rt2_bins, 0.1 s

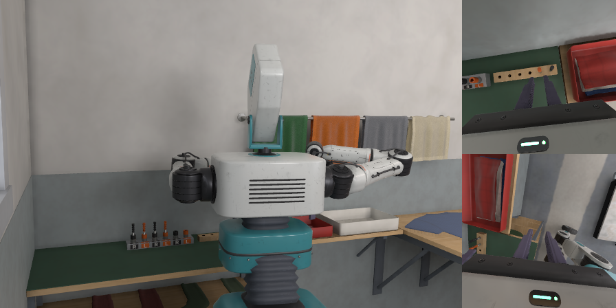R 327 -268 170, 14 -2 -99, -97 -22 -13, 34. L 563 -44 102, 37 6 -93, 15 -99 0, 25. Base. Camera -1199 391 609, 97 -22 -13, -22 -98 2

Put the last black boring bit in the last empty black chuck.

0 128 128 128 128 128 128 187 130 121 127 128 128 128 205 128 128 128
